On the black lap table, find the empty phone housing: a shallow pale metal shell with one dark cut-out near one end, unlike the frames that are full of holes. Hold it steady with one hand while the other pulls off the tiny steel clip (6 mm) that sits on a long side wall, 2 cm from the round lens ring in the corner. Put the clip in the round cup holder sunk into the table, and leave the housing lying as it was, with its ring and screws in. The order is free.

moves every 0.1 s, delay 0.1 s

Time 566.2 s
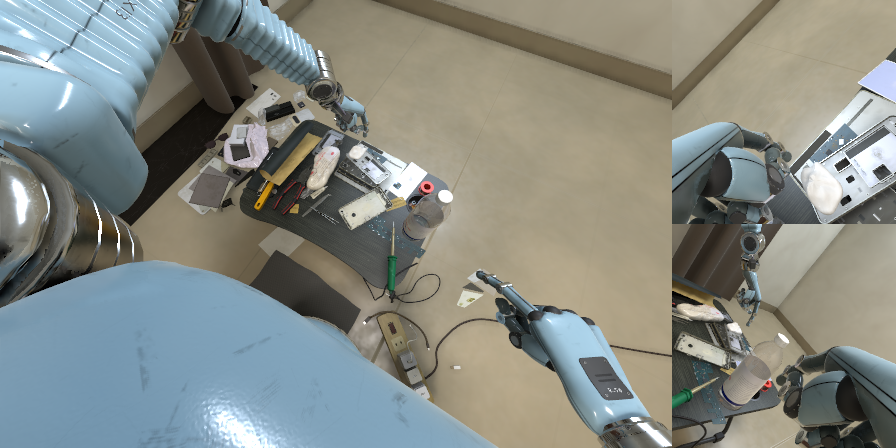C568 R567608248500600508493492599000t534619586i532667627m506563569r491558562l479558556e595510162 L504642378475593473436463433000t534381586i532333627m506438569r491442563l479442557e447533335

L502509499498497503500
L500504498499498502500
L497501496
L496499495
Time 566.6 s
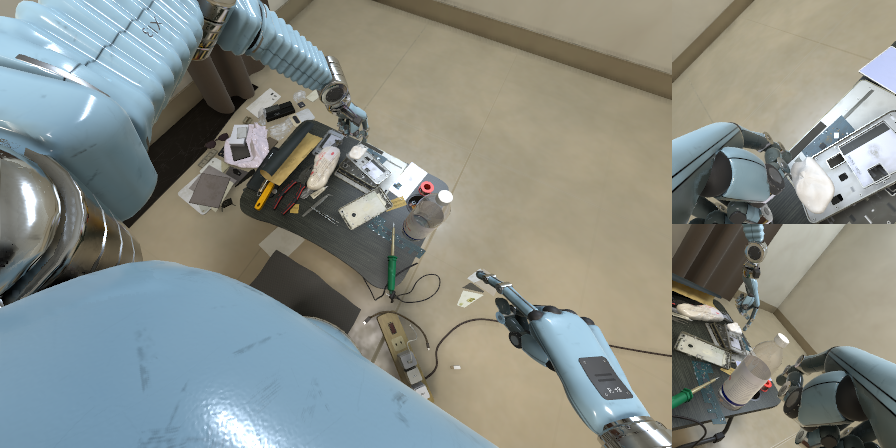C568 R567608248500600508493492599000t534619586i532667627m506563569r491558562l479558556e595510162 L505646377472590468441457431000t534381586i532333627m506438569r491442563l479442557e451537335

L495499494
L494499493
L494500492
L495500493
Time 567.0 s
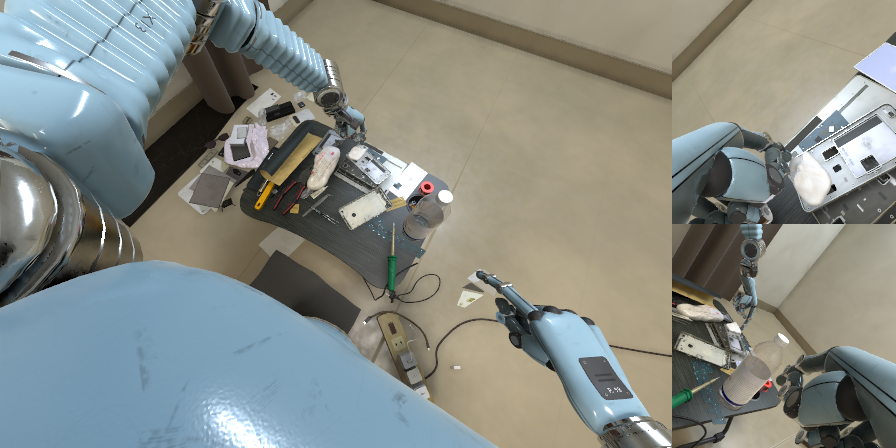C568 R567608248500600508493492599000t534619586i532667627m506563569r491558562l479558556e595510162 L503646375472590468441457431000t534381586i532333627m506438569r491442563l479442557e449535335

L494500493
L494499492
L495499493e497495500
L496500495e499496500
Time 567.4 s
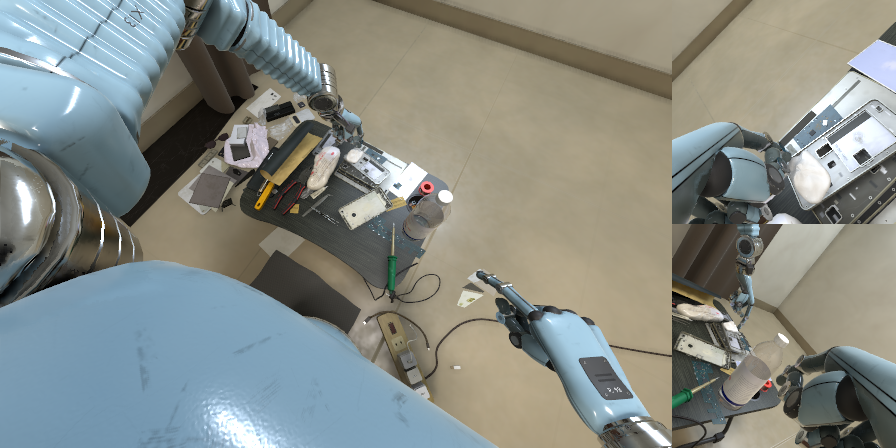C568 R567608248500600508493492599000t534619586i532667627m506563569r491558562l479558556e595510162 L501646372472590468441457431000t534381586i532333627m506438569r491442563l479442557e446534335

L497500496
hold
hold
hold
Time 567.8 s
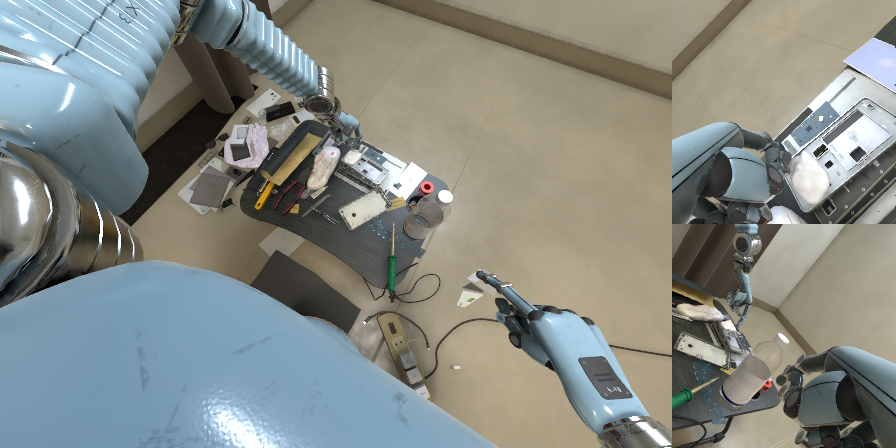C568 R569602246500600508493492599000t534619586i532667627m506563569r491558562l479558556e596504160 L501640368472590468441457431000t534381586i532333627m506438569r491442563l479442557e447527333

L499499497
L498499496
L497500495
L496500494
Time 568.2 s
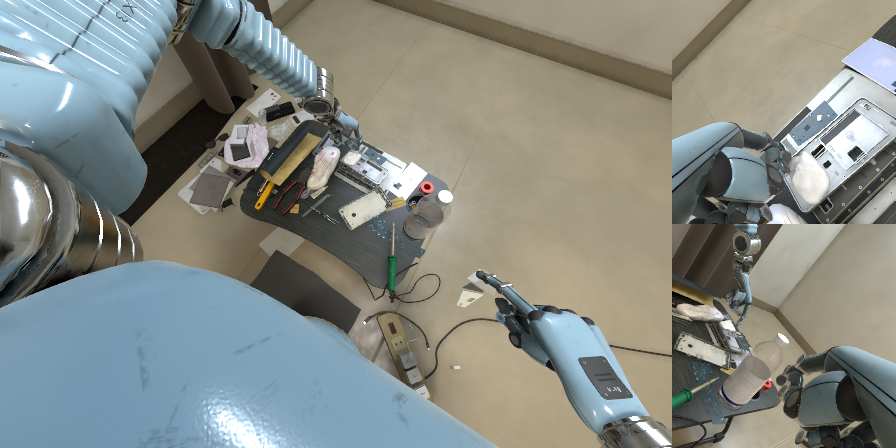C568 R569602246500600508493492599000t534619586i532667627m506563569r491558562l479558556e596504160 L501640367472590468441457432000t534381586i532333627m506438569r491442563l479442557e447527333

L496499494
L496499495
L497500496
L498500496
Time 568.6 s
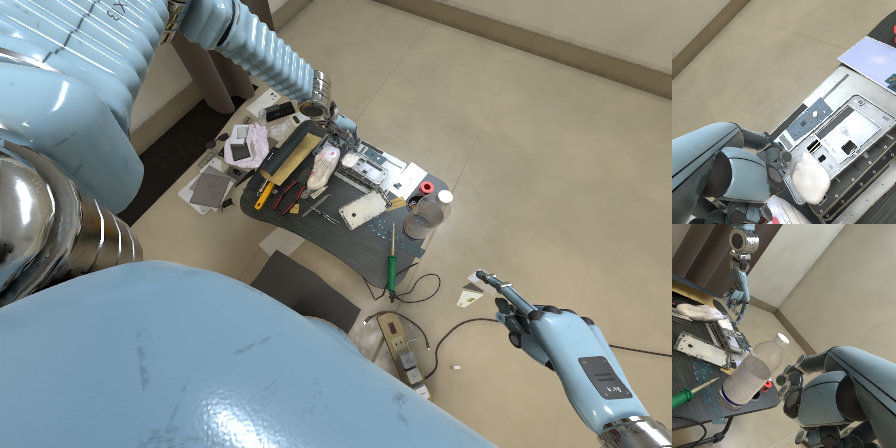C568 R569602246500600508493492599000t534619586i532667627m506563569r491558562l479558556e596504160 L499640365472590468441457431000t534381586i532333627m506438569r491442563l479442557e444526332

L499499499
L501497502
L503492504
L503485504
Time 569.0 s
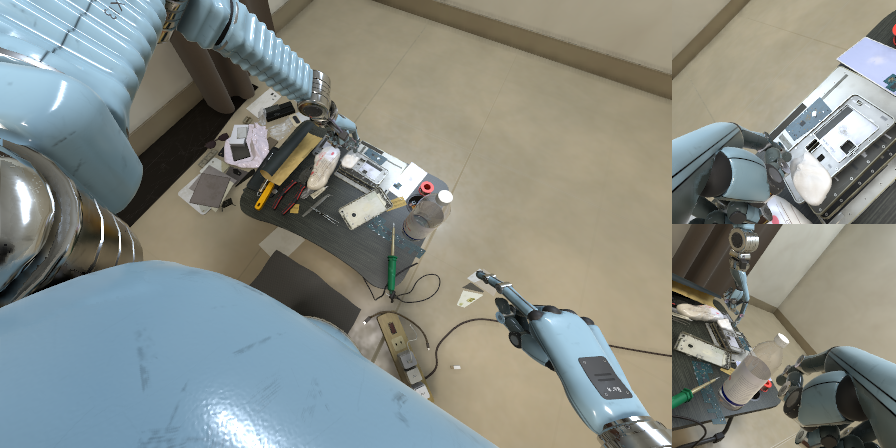C568 R568608248500600508493492599000t534619586i532667627m506563569r491558562l479558556e595510162 L497645367472590468441457431000t534381586i532333627m506438569r491442563l479442557e442532334

L503479504
L503476502e496481499
L502477499
L500480498
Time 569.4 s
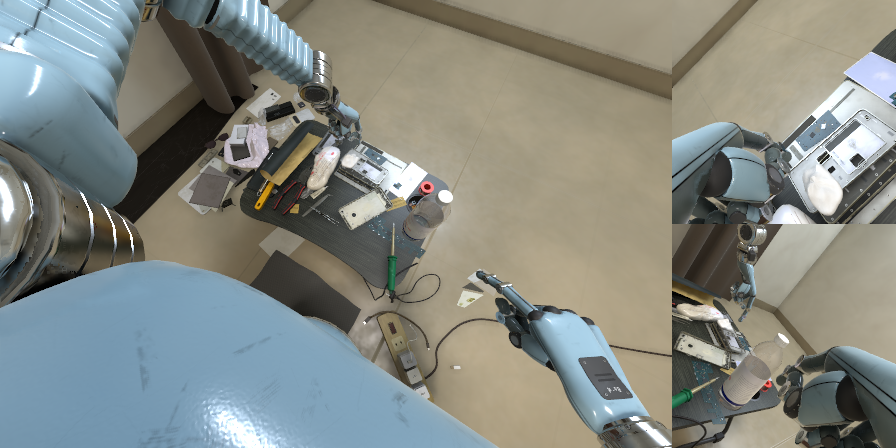C568 R568608248500600508493492599000t534619586i532667627m506563569r491558562l479558556e595510162 L499636368472591468441458431000t534381586i532333627m506438569r491442563l479442557e441526334

L500488498
hold
hold
hold
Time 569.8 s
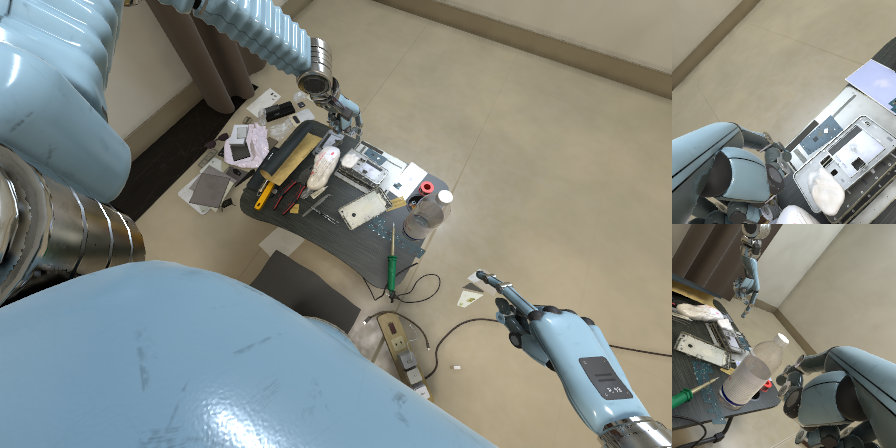C568 R567608248500600508493492599000t534619586i532667627m506563569r491558562l479558556e595510162 L498632368472590468441457431000t534381586i532333627m506438569r491442563l479442557e439523334

L499498499
L496490495502502498500
L492482488505503495500
L487477478506504493500
